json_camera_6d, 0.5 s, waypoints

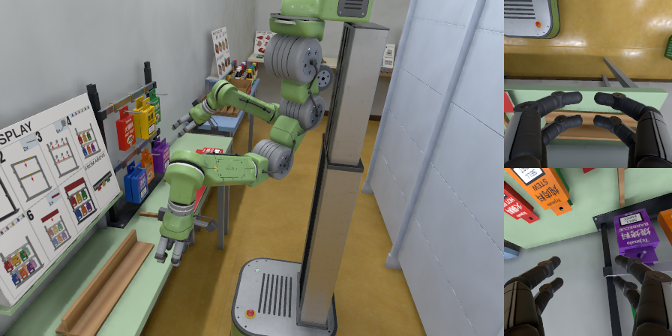R -270 -164 1321, -68 42 60, -46 39 -80, 80, tips 19 -48 146, 18 48 146, -18 48 147, -18 -48 146. L -197 220 818, -22 85 48, -14 46 -88, 15, tips 18 15 130, 18 -15 131, -18 -15 131, -18 16 131. Base. Camera 698, 6 -88 -47
{"right": {"position": [-0.270, -0.164, 1.321], "rotation": [0.567, 0.820, 0.078, -0.459, 0.393, -0.797], "gripper": 0.080, "thumb": [0.019, -0.048, 0.146], "index": [0.018, 0.048, 0.146], "middle": [-0.018, 0.048, 0.147], "ring": [-0.018, -0.048, 0.146]}, "left": {"position": [-0.197, 0.220, 0.818], "rotation": [0.965, 0.262, -0.015, -0.137, 0.455, -0.880], "gripper": 0.015, "thumb": [0.018, 0.015, 0.130], "index": [0.018, -0.015, 0.131], "middle": [-0.018, -0.015, 0.131], "ring": [-0.018, 0.016, 0.131]}, "base": [0.000, 0.000, 0.000]}

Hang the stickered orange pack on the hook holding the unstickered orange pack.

{"right": {"position": [-0.256, -0.134, 1.370], "rotation": [0.817, 0.575, -0.050, -0.369, 0.455, -0.811], "gripper": 0.079, "thumb": [0.019, -0.047, 0.146], "index": [0.018, 0.047, 0.146], "middle": [-0.018, 0.047, 0.147], "ring": [-0.018, -0.047, 0.146]}, "left": {"position": [-0.197, 0.220, 0.818], "rotation": [0.965, 0.262, -0.015, -0.137, 0.455, -0.880], "gripper": 0.014, "thumb": [0.018, 0.015, 0.130], "index": [0.018, -0.015, 0.131], "middle": [-0.018, -0.015, 0.131], "ring": [-0.018, 0.016, 0.131]}, "base": [0.000, 0.000, 0.000]}
